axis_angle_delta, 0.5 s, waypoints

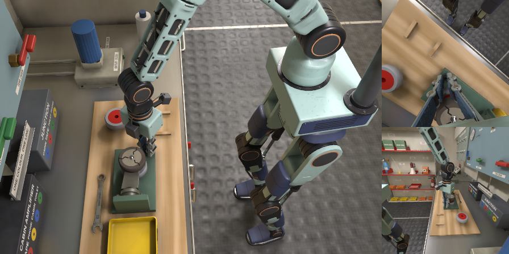R 498 82 48, -1 0 -100, -73 68 1, 12. Base. Camera 480 681 1010, -10 -56 -82, -98 18 0

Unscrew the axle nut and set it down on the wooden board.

position: 0.0 0.0 -0.2; rotation: -0.14 -0.02 0.99 0.2; gripper: 2.7
base: 0.0 0.0 0.0
